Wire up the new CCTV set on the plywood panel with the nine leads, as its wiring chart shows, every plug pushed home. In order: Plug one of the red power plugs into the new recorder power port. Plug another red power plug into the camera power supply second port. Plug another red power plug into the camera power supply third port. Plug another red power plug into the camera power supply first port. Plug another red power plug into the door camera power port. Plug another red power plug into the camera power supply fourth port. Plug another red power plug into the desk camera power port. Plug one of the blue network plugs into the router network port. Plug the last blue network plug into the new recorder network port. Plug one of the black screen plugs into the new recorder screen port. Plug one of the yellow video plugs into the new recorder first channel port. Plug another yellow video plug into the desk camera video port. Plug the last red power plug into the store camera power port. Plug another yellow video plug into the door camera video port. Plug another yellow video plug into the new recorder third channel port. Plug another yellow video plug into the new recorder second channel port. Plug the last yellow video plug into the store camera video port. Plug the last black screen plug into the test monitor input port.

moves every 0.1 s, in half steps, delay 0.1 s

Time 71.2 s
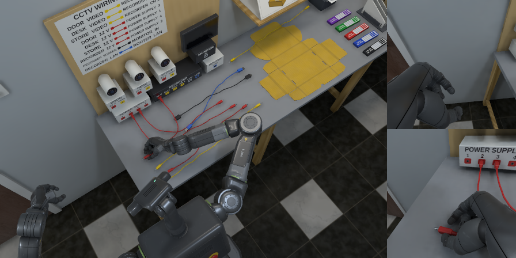C563 R431856399446577466447500585007t515531625i515563625m506543574r490540566l479539559e547807410 L361796337532588535574500433014t515474624i515432626m506456574r490460566l478461559e353804243

Ri500498501
Rt498499500i499502500m500500501r500500501
Rt499508497i501493497m500500498r500500498l501501499
Rt501517493i503485493m500500497r500500497l501501497
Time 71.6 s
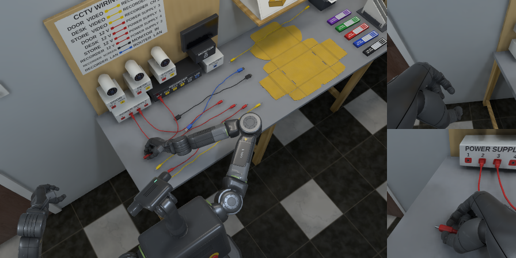C563 R431856399445576466447500585003t517534624i516559625m506544575r490541566l478539559e547807410 L361796337532588535574500433014t515474624i515432626m506456574r490460566l478461559e353804243

Rt500520492i503482492m500500497
Rt500520492i503482492m500500497r500500497l500500497
Rt500519493i503482493m500500497r500500497
Rm500500497l500500498
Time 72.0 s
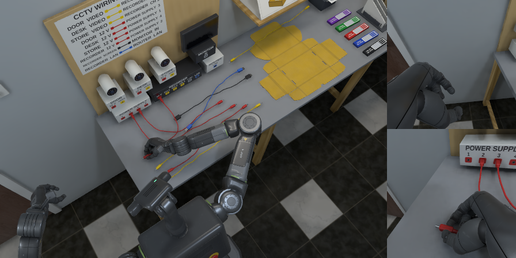C563 R431857399445576466447500585000t517536623i516557624m506544571r490541562l479540556e547807410 L361796337532588535574500433014t515474624i515432626m506456574r490460566l478461559e353804243

Rm500500497r500500497l501501498
hold
Rm500500497r499501497l500501498
R502488500
R502466500m500500497l500501498
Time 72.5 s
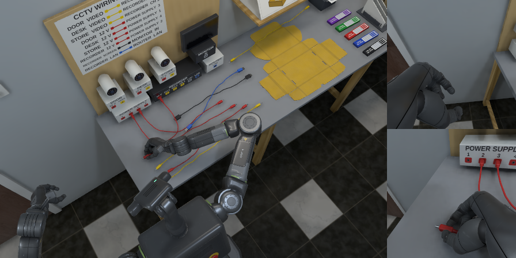C563 R431857399445576466447500585000t517536623i516557624m507544567r490541558l479541553e547807410 L361796337532588535574500433014t515474624i515432626m506456574r490460566l478461559e353804243

R495444492500504500500t501516494i503485494m500500497r500501498l500501499
R488432481500508500500t500509497i501492497l500501499e484456497
R482430473500510502500t500506498i501494498m500501498r500501499e472454496
R480434474500512502500r500501499e468456497
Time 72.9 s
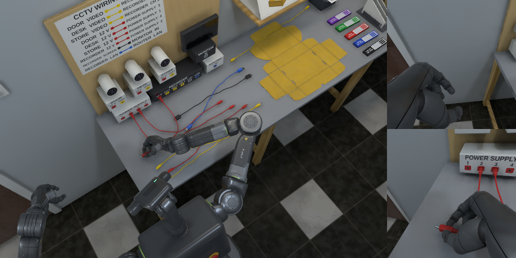C563 R429847397444576467449500586000t516536623i516558624m507544563r490542556l478542551e546802409 L361796337532588535574500433014t515474624i515432626m506456574r490460566l478461559e353804243

R482444477500512502500
R487454483500510502500t500508498i501492497
R493470489498508502500
R498484494
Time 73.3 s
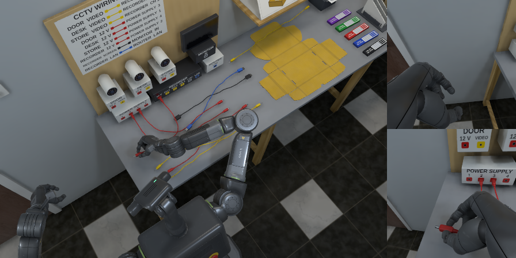C563 R425836393441576472457499590001t516535623i516558624m507545562r490543555l478542551e540794408 L361796337532588535574500433014t515474624i515432626m506456574r490460566l478461559e353804243

R502496498500500500500
R502498500
hold
hold
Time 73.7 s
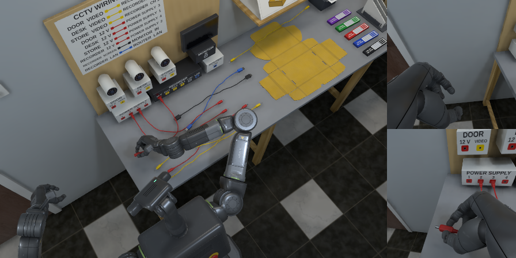C563 R425834392440576473458500591001t516535624i516558624m507545562r490543555l478542551e539793408 L361796337532588535574500433014t515474624i515432626m506456574r490460566l478461559e353804243

hold
B498504500
B493515500
B486529500
B480539499
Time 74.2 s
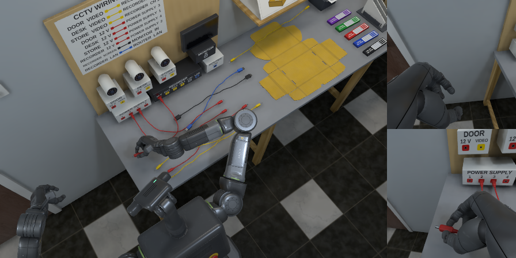C563 R424834391440575472458500591001t516535624i516558624m507545562r490543555l478542551e537793406 L360796336532588535574500433014t515474624i515432626m506456574r490460566l478461559e351804241

B478543499
B480540500
Rt501508498i501493498 B485530500
B493515500
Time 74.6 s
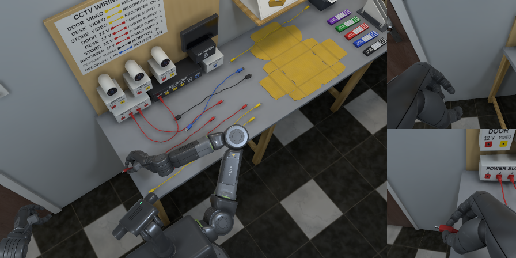C563 R413834372440576473458499591001t516535624i516558624m507545562r490543555l478542551e528793389 L349796317532588536574500433014t515474624i515432626m506456574r490460566l478461559e341804224

hold
hold
Ri501491497
hold
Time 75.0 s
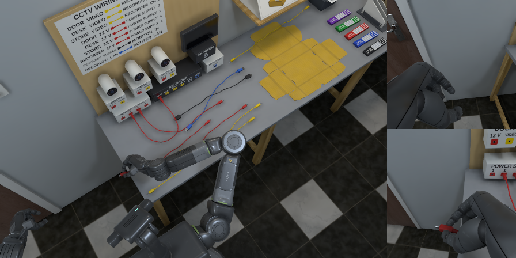C563 R412834370440575472458500591001t516536624i516558625m507545562r490543555l478542551e526794385 L348796315532588535574500433014t515474624i515432626m506456574r490460566l478461559e339804221

hold
hold
hold
R500498504500508502500
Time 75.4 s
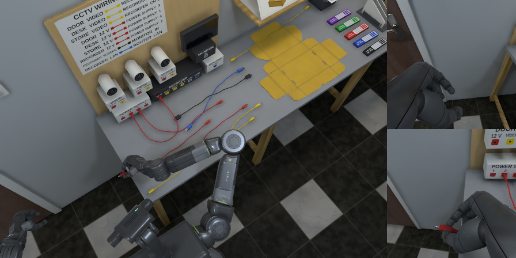C563 R411834369440576473458500591001t516535624i516558624m507545562r490543555l478542551e526793385 L347796314532588536574500433014t515474624i515432626m506456574r490460566l478461559e339804220

R496498504498518504500
R492500505498526504500t501509497
R489502509498532506500
R489502515498536506500
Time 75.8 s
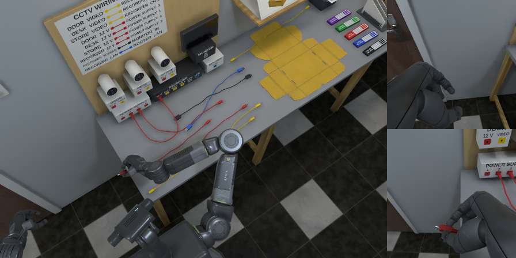C563 R410834370436574479468500595001t516536624i516558624m507545562r490543555l478542551e522793386 L347796314532588535574500433014t515474624i515432626m506456574r490460566l478461559e339804220

R491502519498538506500
R496504526500538506500e454488500
R499508534500538504500t502509497i502490497
R502510544500538502500t501508497i501491497
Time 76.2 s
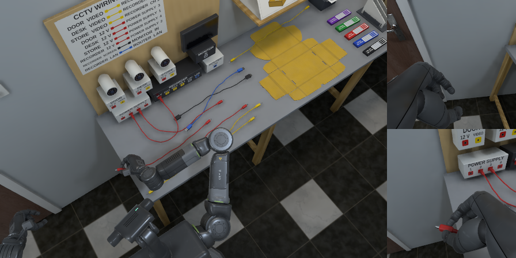C563 R408835375430571496494500600001t517536624i516558625m507545562r490543555l478542551e512791386 L347796314532588535574500433014t515474624i515432626m506456574r490460566l478461559e339804220

R504512548500538500500
R504514554500538500500t501508498
R504514554500538500500
R506514556500538500500
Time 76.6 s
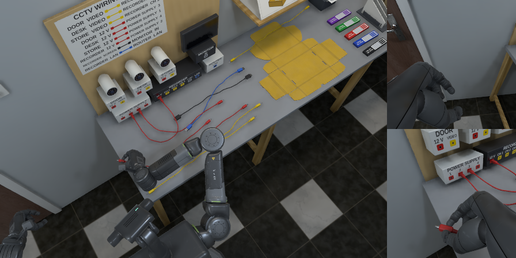C563 R408838386431570515522500598001t517535624i516558625m507545562r490543555l478542551e505791386 L347796314532588535574500433014t515474624i515432626m506456574r490460566l478461559e339804220

R506514554500536500500
R504514556500538500500e462502497
R504512556500538500500
R502512554500538500500
